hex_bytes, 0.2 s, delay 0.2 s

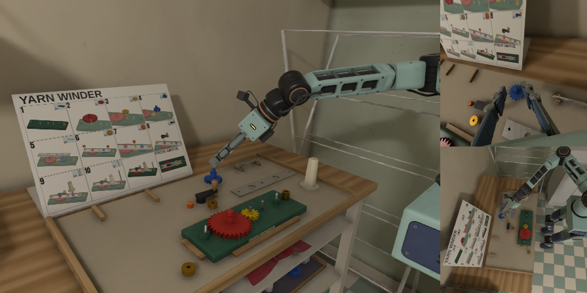R 14 324 813, -61 76 22, 34 0 94, 39. Base. Camera 416, 2 34 94, 100 -4 0

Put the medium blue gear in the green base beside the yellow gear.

7F5802802800800800B6B800800800
